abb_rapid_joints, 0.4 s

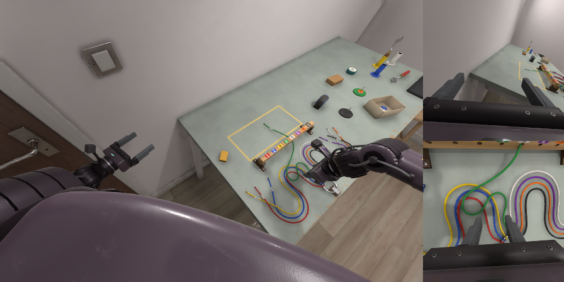R joints 78 60 -104 103 -52 -20 -109, 495 -263 867, 29 5 -96, 80 -56 21, 43. L joints -46 13 43 109 -46 29 -151, 354 395 946, 94 -33 -11, -30 -93 20, 110. Torso joints 786. Base. Camera 118 24 1484, 51 18 -84, 34 -94 0
T_ROB_R: MoveAbsJ [78.5,59.9,-104.1,103.4,-52.3,-19.5,-108.7], vmax, fine, tool0;
T_ROB_R: g_MoveTo 43.1;
T_ROB_L: MoveAbsJ [-46.0,13.3,43.2,109.1,-46.4,29.5,-151.1], vmax, fine, tool0;
T_ROB_L: g_MoveTo 110.0;
Set_torso [786.0];
Set_base [0.0,0.0,0.0];

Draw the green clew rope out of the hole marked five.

T_ROB_R: MoveAbsJ [79.6,46.3,-101.8,87.9,-55.1,-16.1,-108.4], vmax, fine, tool0;
T_ROB_R: g_MoveTo 33.8;
T_ROB_L: MoveAbsJ [-46.0,13.3,43.1,109.1,-46.4,29.6,-151.2], vmax, fine, tool0;
Set_base [0.1,0.1,0.0];
